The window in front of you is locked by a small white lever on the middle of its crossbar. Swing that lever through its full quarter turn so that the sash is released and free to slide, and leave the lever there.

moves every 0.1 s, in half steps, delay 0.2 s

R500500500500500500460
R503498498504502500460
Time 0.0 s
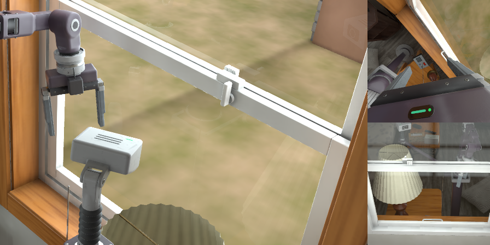C531 R462703561513599494592490537110e410634520

R508492493512506500460
R512486486519510500500
R516482484525514499460
R521478480530518499460
R523474477531520498465
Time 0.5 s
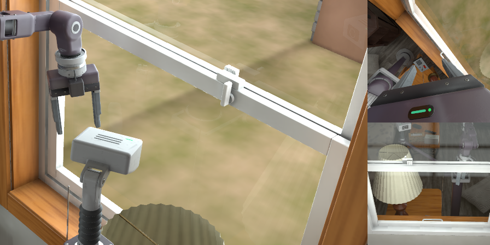C531 R464700559513599505594486530070e408633515

R527472475532520495500
R527472475532520495500
R529470474532522495500
R530468473532522495500
R534468471531522493500
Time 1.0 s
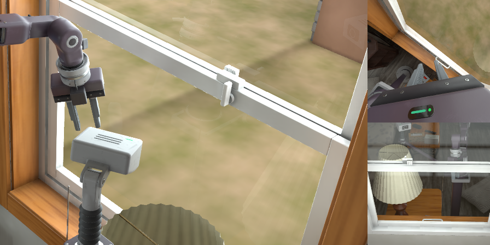C531 R470694553518594528597478510035e403632507

R535466470528522493500
R537464469530522491500
R536464467530522491500
R540464465530524491500
R544462464529524490500
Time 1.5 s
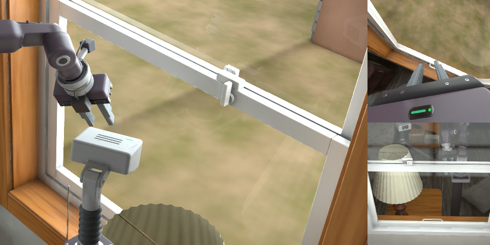C531 R480685545532581549595473482035e397632500

R547460462529522490500
R548458460528522488500
R551458460530522487500
R554456458530524487500
R557454459530522487500
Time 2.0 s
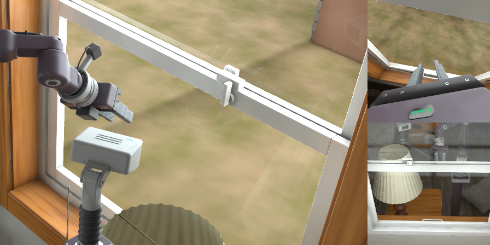C531 R491674535550563560586473456035e396632498

R559452458528522485500
R561454459528520485500
R563454458530520484500
R562454460530520484500
R562454460530520484500
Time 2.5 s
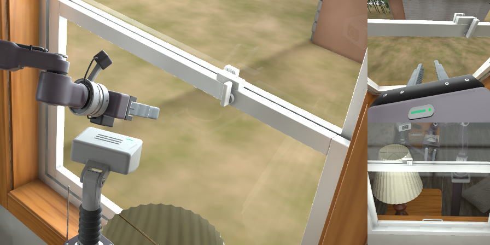C531 R505664526566542562574477437035e401632500

R561454461532518483500
R561454461533516485500
R554458465531514486500
R547464470531512489500
R537470476527510491500
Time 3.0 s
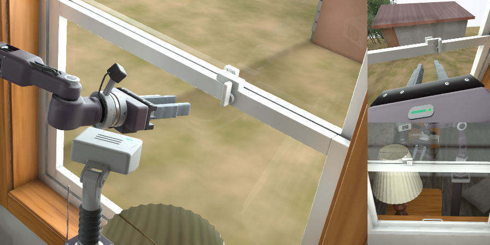C531 R521652516579516559561488422035e413633505

R526478482521508492500
R517486490513506495500
R509492495508504498500
R503498498504502500500
hold
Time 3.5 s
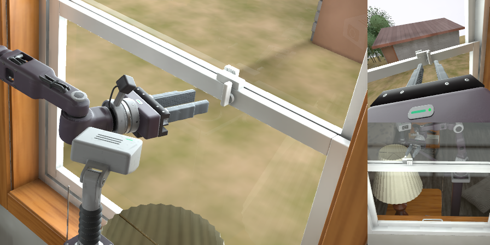C531 R528646511584501555555499416035e421634506

hold
R500500500
hold
R509502504500498500500
R520506509500494500500
R533508515500490500500
R541508522500488500500
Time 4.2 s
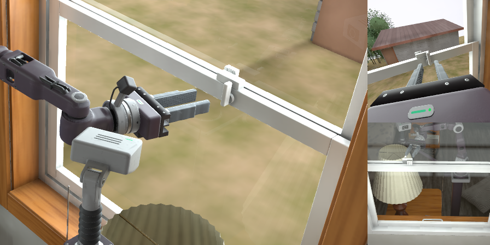C531 R529646511584500555555500416035e422635506

R541508526500486500500
R535506528502486499500
R528502523502488499500
R519500516500492500472
R512500512499496498500
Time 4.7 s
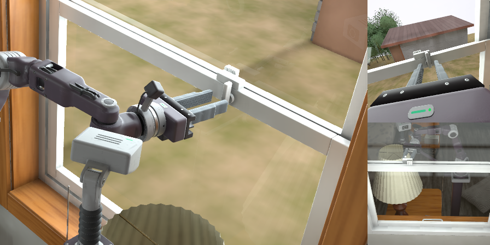C531 R539648517577500564564500423035e438641507

R507500508
hold
hold
R496500505500498500500
hold
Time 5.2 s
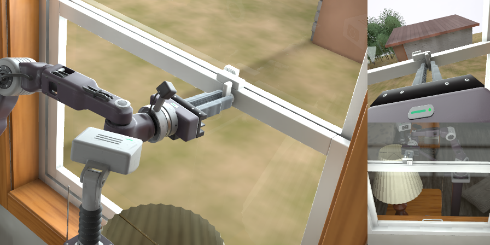C531 R542648519575500566566500425011e440642507

hold
R498500501512500512500
R502500499526500524500
R502500499548500541500
R503502498566500556500
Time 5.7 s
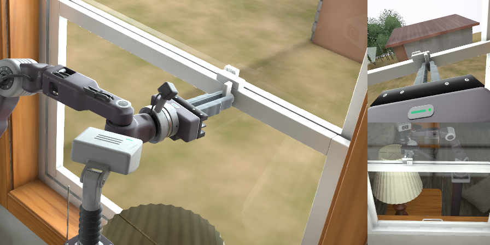C531 R542648519575500566566503425011e440642507

R503502498577502566500
R505502497580502571500
R505504497580502571500e498500501
R505504497576504569500e499500503
R505504497565504559500
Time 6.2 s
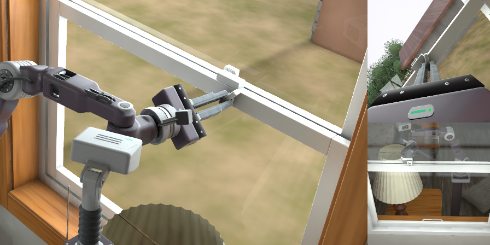C531 R542648519574500568548570448010e441642504

R505506497554504552492
R505504497539504537500
R503504498524502525500
R503504498512502512500
R503504498505502504500
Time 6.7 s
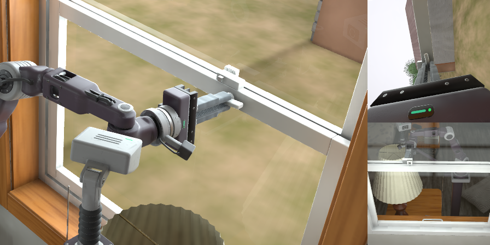C531 R542648518574500567502600497010e440642504

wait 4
R500500500500500500500
hold
hold
hold
R502502499500502500540
R502504496500502500540
R501504495501502502540
R500502496501502502540
R494500494500502500540
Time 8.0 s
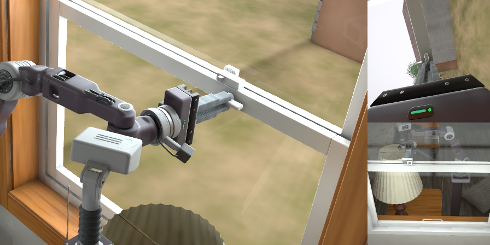C531 R542649518574500567500600500029e440642504

R488498491500502500540
R466496483500508500540
R444494477500514500532
R426494474500520500500
R421494473500524500500
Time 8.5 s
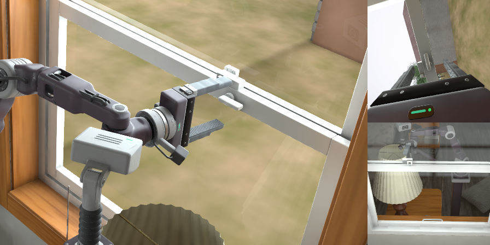C531 R539649516576500565499600501096e437640504

R430494477498522501500
R442496481498516501500
R462498488498510501500
R478500494
R492500498500502500500
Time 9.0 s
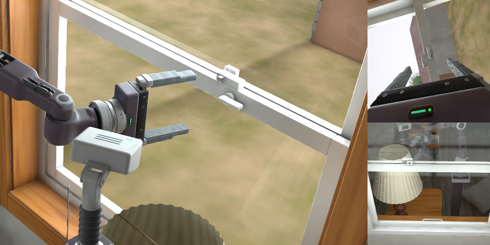C531 R522647510587499550500600501109e411632503

hold
hold
hold
hold
hold
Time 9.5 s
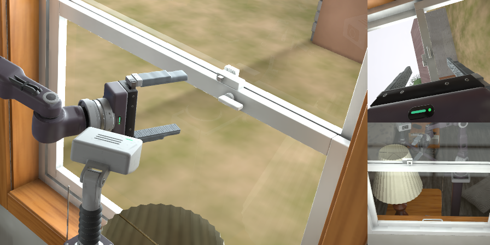C531 R519647509588499548500600501109e406632501

hold
hold
hold
hold
hold
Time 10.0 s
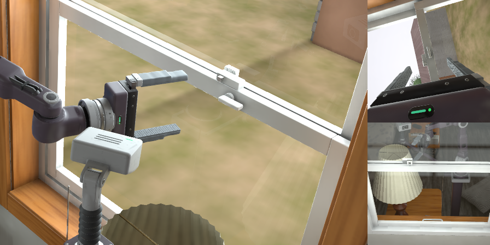C531 R519647509588499548500600501109e406632502

done
